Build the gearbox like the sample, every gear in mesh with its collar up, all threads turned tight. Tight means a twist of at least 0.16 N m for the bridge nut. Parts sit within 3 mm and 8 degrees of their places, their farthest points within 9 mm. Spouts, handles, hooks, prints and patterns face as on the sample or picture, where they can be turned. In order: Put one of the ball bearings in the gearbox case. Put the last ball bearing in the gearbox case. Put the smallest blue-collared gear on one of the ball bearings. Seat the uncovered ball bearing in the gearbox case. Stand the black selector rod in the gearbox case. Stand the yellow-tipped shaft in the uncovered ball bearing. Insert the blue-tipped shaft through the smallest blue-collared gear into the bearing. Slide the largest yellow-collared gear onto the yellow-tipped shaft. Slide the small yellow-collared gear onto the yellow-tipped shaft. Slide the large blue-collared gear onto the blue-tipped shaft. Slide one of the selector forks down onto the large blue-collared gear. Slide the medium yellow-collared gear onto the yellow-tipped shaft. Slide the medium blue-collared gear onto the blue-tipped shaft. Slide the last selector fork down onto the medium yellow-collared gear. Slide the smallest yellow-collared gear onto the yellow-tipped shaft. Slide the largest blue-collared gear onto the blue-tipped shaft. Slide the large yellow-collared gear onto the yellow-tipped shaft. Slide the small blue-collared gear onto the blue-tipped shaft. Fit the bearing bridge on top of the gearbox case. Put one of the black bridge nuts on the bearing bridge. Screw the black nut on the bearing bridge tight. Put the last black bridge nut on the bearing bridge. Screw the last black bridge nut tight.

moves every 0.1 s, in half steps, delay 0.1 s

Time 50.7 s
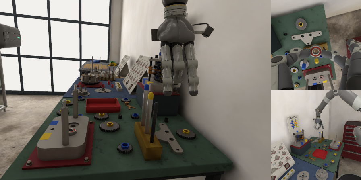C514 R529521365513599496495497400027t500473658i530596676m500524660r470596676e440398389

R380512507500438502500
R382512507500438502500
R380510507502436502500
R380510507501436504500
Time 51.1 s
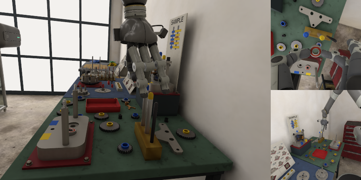C514 R502524366514599501543495410027t500473658i530596676m500524660r470596676e425384381

R382512507499438504500
R382512507500438502500
R386514505502438502500
R397518505502444502500
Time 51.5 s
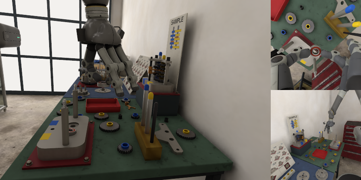C514 R476526368511599507581495442027t500473658i530596676m500524660r470596676e412377373

R415534505502454502500
R441558504500468502500
R467580502499482504500
R488598500
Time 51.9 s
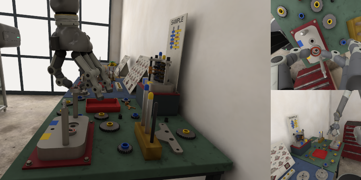C514 R457534369508599511596495474027t500473658i530596676m500524660r470596676e409377366

R498598500
R498578500500500500500
R498550500
R500526498
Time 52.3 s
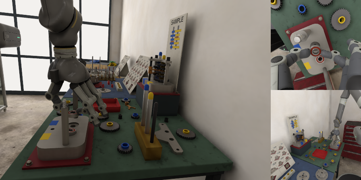C514 R455555369505599511597497477027t500473658i530596676m500524660r470596676e426390358

R502510500
R500502500
hold
hold
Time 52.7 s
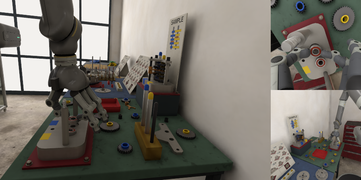C514 R455558369506599511597497477027t500473658i530596676m500524660r470596676e429393357

hold
R500506500
R500514500498500502500
R500514500
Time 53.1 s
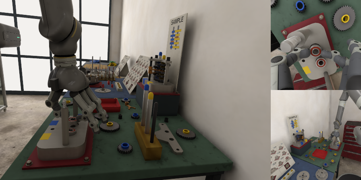C514 R455559369506599511597497477027t500473658i530596676m500524660r470596676e430394357

R500508502
R500504502
R500502500
R500504500
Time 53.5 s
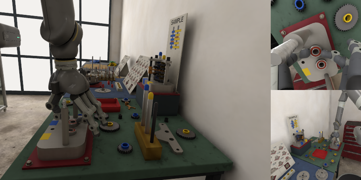C514 R455561369505599510597497477027t500473658i530596676m500524660r470596676e432396358

hold
hold
R500506500t500509495i500499500m500485493r500499500
R500508500t500510495m500484492
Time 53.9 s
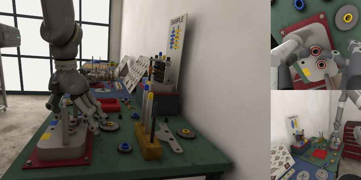C514 R455561369505599510597497477027t500473658i530596676m500524660r470596676e432396358

R500510500
R500512500
R500516500m500484493
R500518500
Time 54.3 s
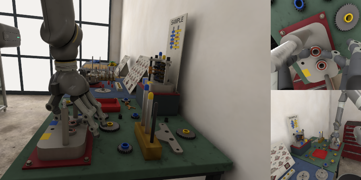C514 R455562369505599510597497477027t500473658i530595676m500524660r470595676e433396357

R500520500
R500520500
R500520500
R500522500
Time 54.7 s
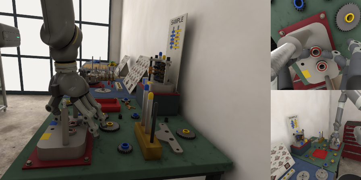C514 R455563369505599510597497478028t500473656i530595676m500525658r470595676e434397357

hold
R500518500
R500510500
R500500500
R500496500
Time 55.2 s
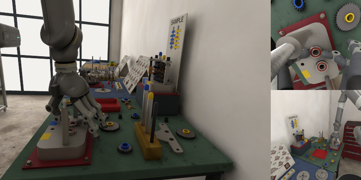C514 R455563369505599510597497477028t500473657i530595676m500524658r470595676e434398357

R500494500
R500494500
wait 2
Rt500506497m500492496
R500496500t500500499m500499500
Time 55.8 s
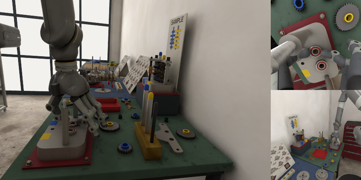C514 R455562369505599510597497477027t500473659i530595676m500523661r470595676e433397357

Rt500498500m500502500
R500496500t500497500m500503500
R500496500t500495500m500505500
R500496500t500493500i500514493m500508500r500513493
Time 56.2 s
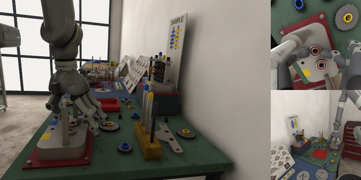C514 R455562369505599510597497477030t500471658i530595676m500525661r470595676e432396358

R500486502t500495500i500517491r500517491
R497472510498494500500t500499500i500520487m500502500r500522487
R492456533494482501500i500515489r500517488
R488448559490470503500i500513490r500513490
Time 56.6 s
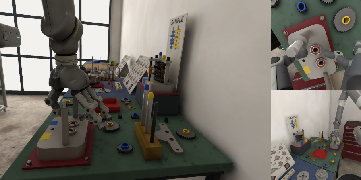C514 R454557371505599509598497481041t500467658i530612666m500531661r470613666e430393360

R489456569488464500500t500501500r500508493
R487472571486464500500i500506495r500504497e481472598
R487480567486464500500r500503498
R492494561488470498500
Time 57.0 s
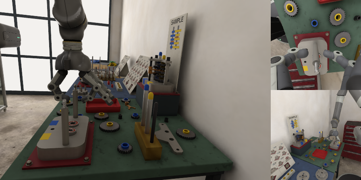C514 R452548386503600501600497508039t500468658i530623658m500530661r470623658e425384381

R495510558488476498500
R495520554488478498500e506516596
R496534548490482497500e514530593
R495558536492486497500
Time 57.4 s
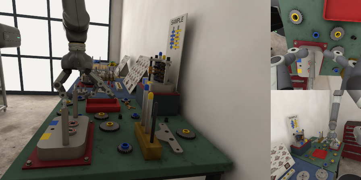C514 R450551398505600493596497527039t500468658i530624657m500530661r470625657e424385402

R499560522494492497500
R501546510
R498524502500498500500
R498508498
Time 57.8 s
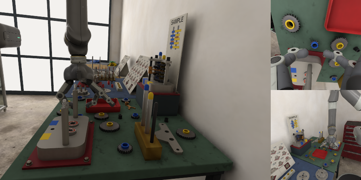C514 R450562402507599489595497532039t500468658i530624657m500530661r470625657e431396418

hold
hold
R500502500
R498512498
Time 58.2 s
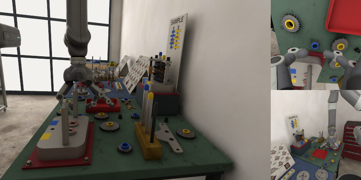C514 R450563402507599490594497533039t500468658i530624657m500530661r470625657e432397418

R498526498
R500532500
R500532500
R500524500
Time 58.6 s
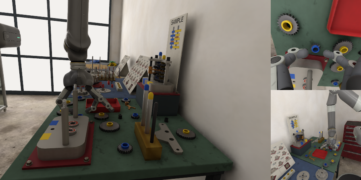C514 R450568402507599490595497532039t500468658i530624657m500530661r470625657e435401421

R500516500t500504500m500495500
R500508500t500512500m500487500
R500504500
Rt500502499i500499501m500497498r500499501
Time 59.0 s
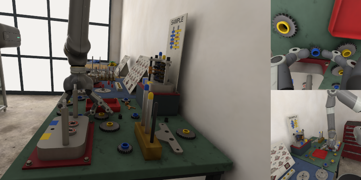C514 R450572402507599490595497532026t500474658i530624657m500523661r470625657e438405422

Rt500503497i500495505m500493495r500494505
R500504500t500506495i500493506m500487491r500493506
Rt500508496i500493506r500493506
Rt500509496i500492506m500486494r500492506
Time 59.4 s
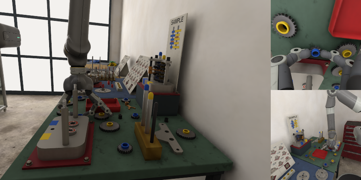C514 R450572402507599490595497533024t500474658i530620661m500522659r470620661e438406423

Ri500492506r500492506
Ri500492506r500492506
Ri500492505r500492505
Ri500492505r500492505
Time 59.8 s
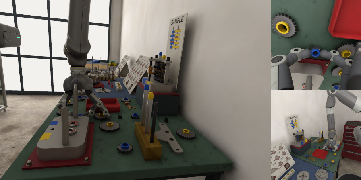C514 R450572402507599490594497533024t500474658i530612667m500522660r470611668e438406423

Rt500510495i500492505
Ri500492505r500492505
Ri500492505
hold
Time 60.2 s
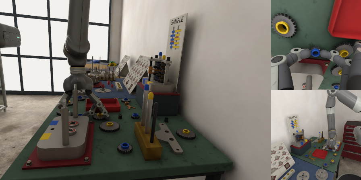C514 R450572402508599490594496533024t500475658i530608670m500522660r470605671e438406423

R498502500
hold
hold
hold
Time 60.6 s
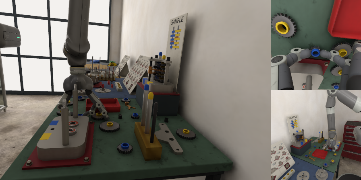C514 R450572402508599490594495532024t500475658i530606671m500522660r470602673e438406423

hold
R498488500
R498468500
R500438500
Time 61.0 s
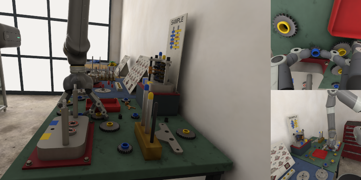C514 R450570402508599490595496532024t500475658i530603673m500522660r470601674e437405422

R500412500i500497501
R500398500
R498394498
R502398486i500496501
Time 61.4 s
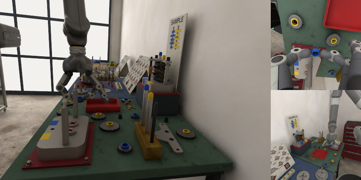C514 R450550402508599490594496533024t500475658i530599674m500522660r470601674e424388413

R506408469
R510430441
R515452417500498500500
R517464403
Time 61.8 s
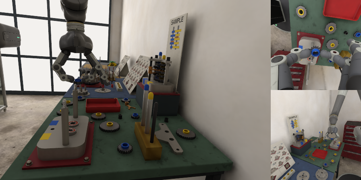C514 R451532393508599490594496533024t500475658i530595676m500522660r470601674e407374398

R517470401
R513490417
R510516439498498502500
R507554465
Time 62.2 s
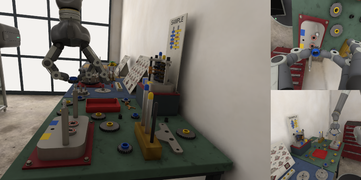C514 R454528373508599491594496534024t500475658i530595676m500522660r470601674e403371385

R504586482
R501598494
R500598500
R500576502
